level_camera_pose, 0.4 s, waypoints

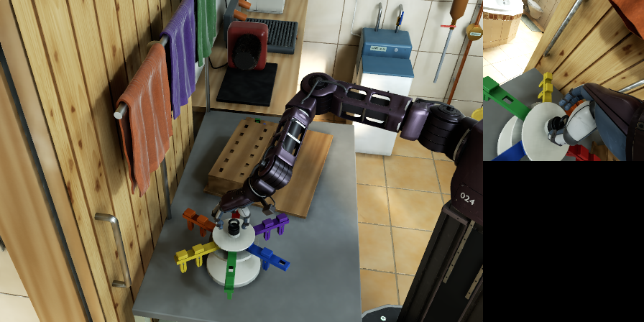R -7 915 829, 0 100 0, -100 0 10, 46, tips 12 10 104, 20 68 105, 5 69 105, -9 33 57, -18 33 50. Base. Camera 1093, 1 65 76, 100 -2 0
R498729457500600500400500510046t500500500i500500500m500500500r500500500l500500500 B500500500

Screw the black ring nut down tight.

R499733460500600499402500478043t500501500i500499500m500499500r500501498l501500499
